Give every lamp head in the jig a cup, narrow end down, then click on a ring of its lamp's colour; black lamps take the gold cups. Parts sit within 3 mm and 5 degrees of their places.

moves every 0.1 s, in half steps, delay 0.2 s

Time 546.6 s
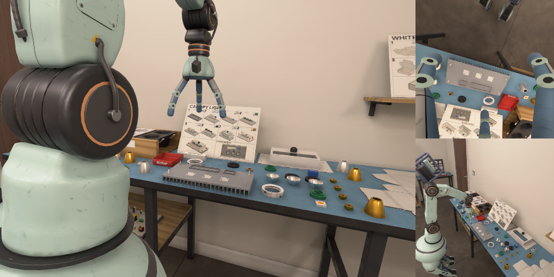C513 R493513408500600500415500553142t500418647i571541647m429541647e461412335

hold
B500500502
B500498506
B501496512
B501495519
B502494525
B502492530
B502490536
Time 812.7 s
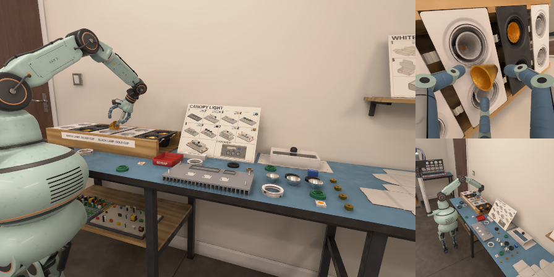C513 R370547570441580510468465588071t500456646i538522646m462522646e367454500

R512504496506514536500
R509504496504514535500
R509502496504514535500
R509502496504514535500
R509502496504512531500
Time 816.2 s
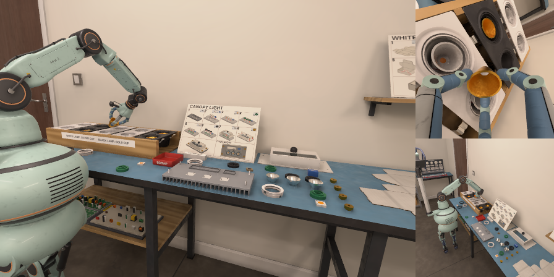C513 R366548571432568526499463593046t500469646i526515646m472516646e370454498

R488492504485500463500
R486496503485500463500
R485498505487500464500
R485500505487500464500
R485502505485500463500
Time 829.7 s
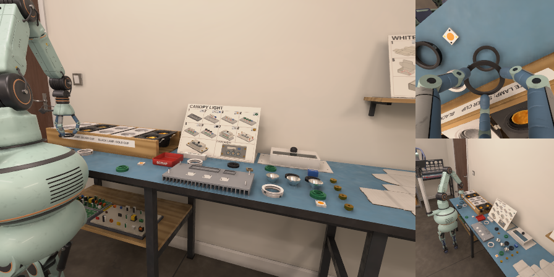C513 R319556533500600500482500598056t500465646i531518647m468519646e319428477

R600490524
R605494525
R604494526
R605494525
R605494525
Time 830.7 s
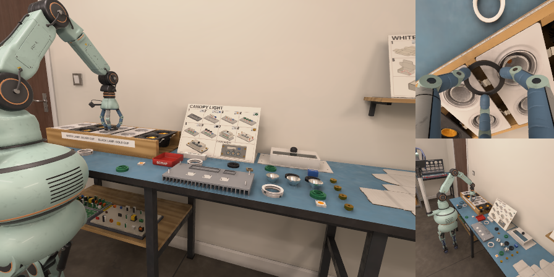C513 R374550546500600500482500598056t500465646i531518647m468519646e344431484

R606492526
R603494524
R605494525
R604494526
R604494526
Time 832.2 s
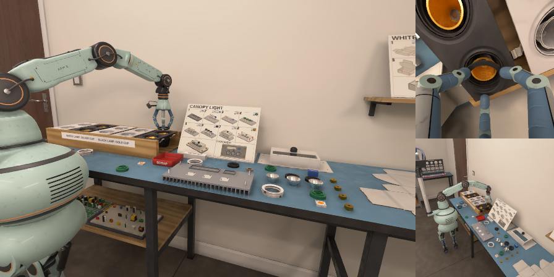C513 R440550562500600500482500598056t500465646i531518647m468519646e386466497

R499504502
R498508499
R498516496
R498520496
R499522497
R500520500
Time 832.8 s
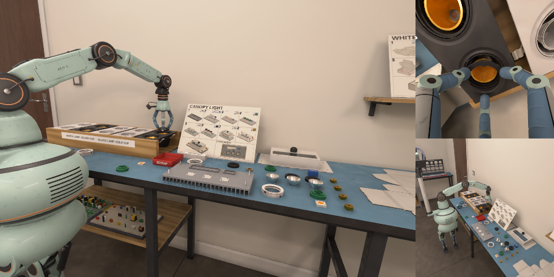C513 R440552561500600500482500598056t500465646i531518647m468519646e385466497

R500514500
R500508500
R500504500
hold
hold
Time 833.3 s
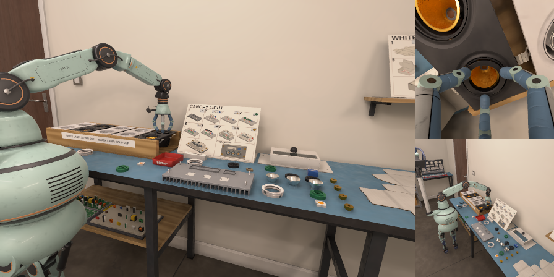C513 R440557561500600500482500598056t500465646i531518647m468519646e386467498

hold
R500502500
R500504500
R500510500
R500514500
R500520500
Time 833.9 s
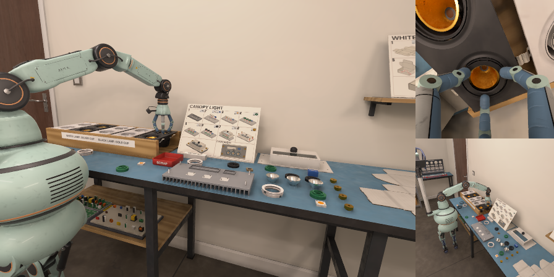C513 R440558561500600500482500598056t500465646i531518647m468519646e386467498

R500528500
R500530500
R500532500
hold
hold
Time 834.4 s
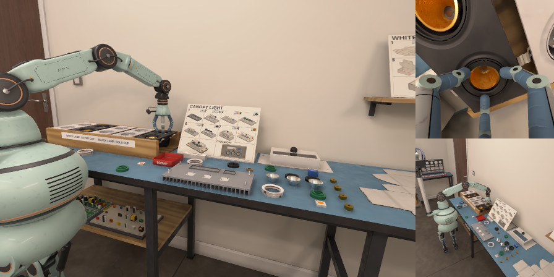C513 R440558561501600501482499598056t500465646i532518646m468519646e386468498

R500524500
R500516500
R500508500
R500500500
R498498499
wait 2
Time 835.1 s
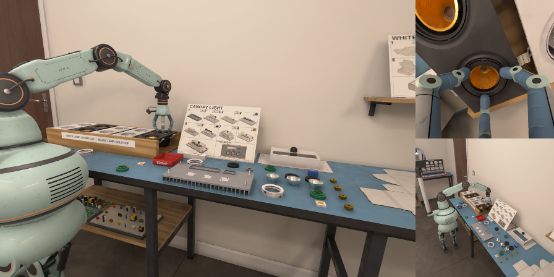C513 R440558561500600500482500598056t500465646i531518647m468519646e386468498

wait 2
R502500501t500506498i491495497m508495498
Rt500501500i497498499m503498500
Rt500496500i502501500m498501501
Rt500495500i503502500
R501502498t500495500m497502500
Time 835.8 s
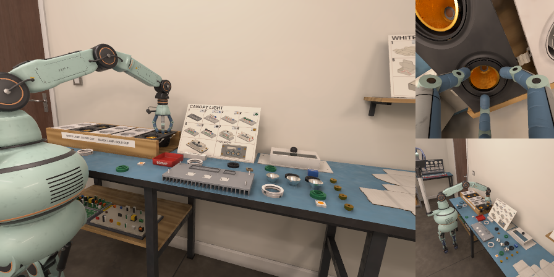C513 R440558561500600500482500598056t500465646i531518647m468519646e386468498

Rm497501500
Rm497501500
hold
Rt500497501
Rm497502501
R501494498t500496501
R503486495i502501500
R516480477t500496501i501500500m499501500
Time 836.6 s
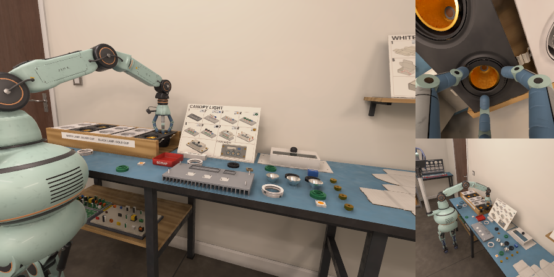C513 R440558561500600500482500598061t500462646i534519647m466519646e386468498

R532478456t500501500m501499500
R549484436
R561492420i499500500
R568498413
R569500411
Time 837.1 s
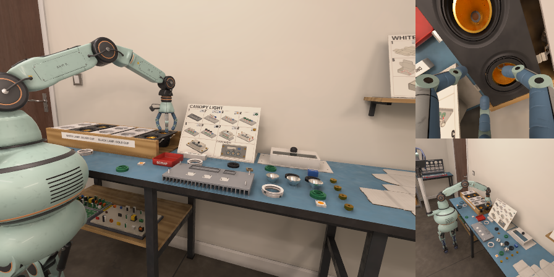C513 R448553550500600500482500598064t500460647i535520647m465520647e388462493

R568500413
R569500411
R565500413
R565500413
R569498411
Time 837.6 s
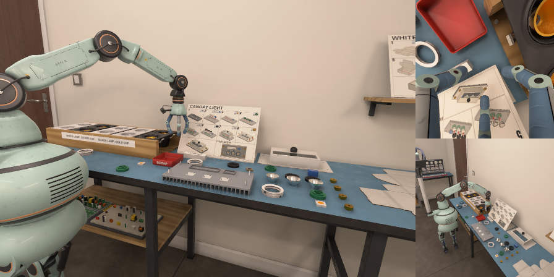C513 R467553525500600501482499598064t500460647i534520647m465520647e398459481

R568498413
R563504417
R559512424
R547534440
R530558462
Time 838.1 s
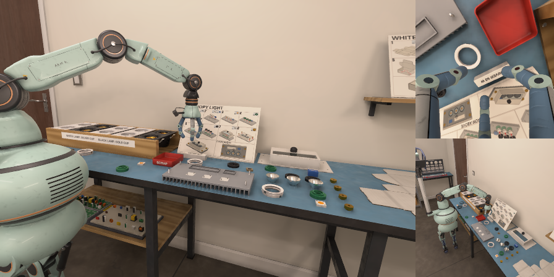C513 R485553501500600500482500598064t500460647i534520647m465520647e409461469

R516564482
R503554495
R500532500
hold
hold
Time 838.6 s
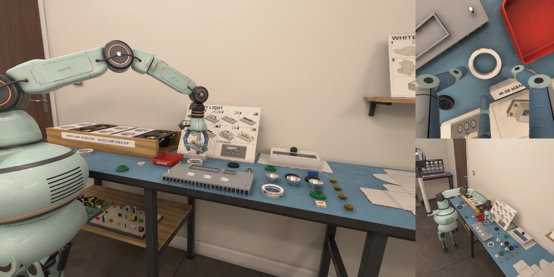C513 R491567494500600500482500598064t500460647i534520647m465520647e416470465

R497508498
R495518497
R493530496
R493540496
R495540497
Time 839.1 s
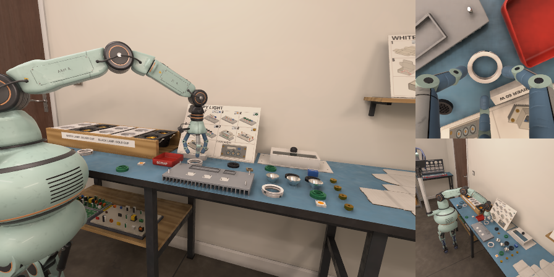C513 R490570494500600500482500598064t500460647i534520647m465520647e416471465

R498530499
R500518500
R500510500
hold
Rt500502500i496497500m501500500
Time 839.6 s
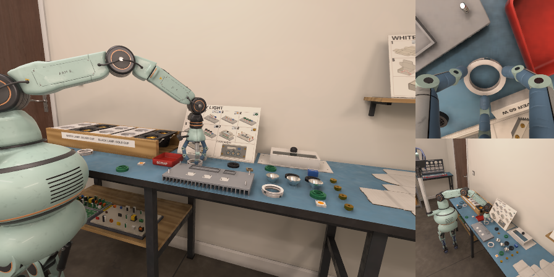C513 R489578493500600500482500598064t500460647i534520647m465520647e417475465

Rt500503499i497498499m504498499
Rt500506499i493496499m508496498
Rt500506499m508495498
Rt500507498i493496498m508495498
Rt500506499i492496498m508495498
Rt500506499i491495498m510495498
Rt500507498i490494497m511494497
Rt500508498
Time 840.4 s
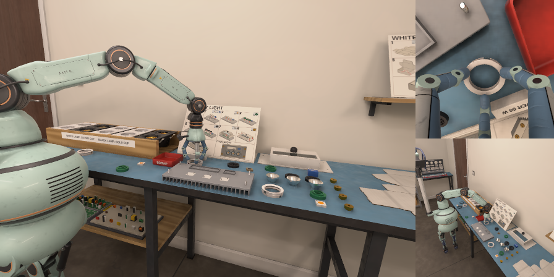C513 R489578493500600500482500598056t500464646i531518646m469518646e417475465

hold
R500502500
R500492500
R500472500
R500442500
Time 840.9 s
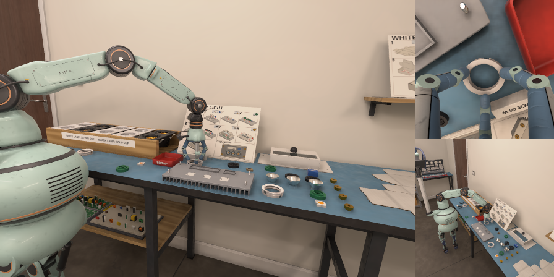C513 R489578493500600500482500598056t500464646i531518646m470519646e417474465

R496418502
R489412507
R476420516
R456444534
R436470550
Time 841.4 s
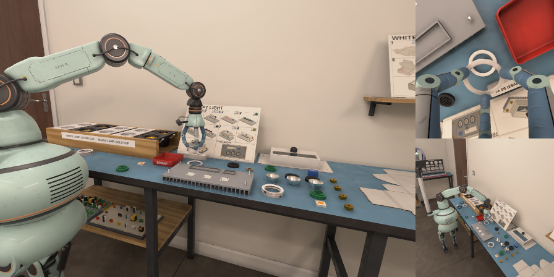C513 R488560494500600500482500598056t500464646i531518646m470519646e413465464

R423484560
R417490566499500502500
R416494568
R417494566
R415494565
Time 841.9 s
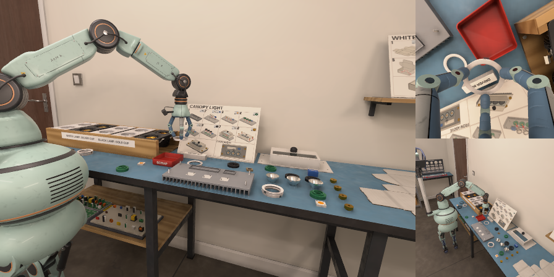C513 R469553509500600500482500598056t500464646i531518646m470519646e401452471

R415494565
R415494565
R415494565
R415494565
R414494567
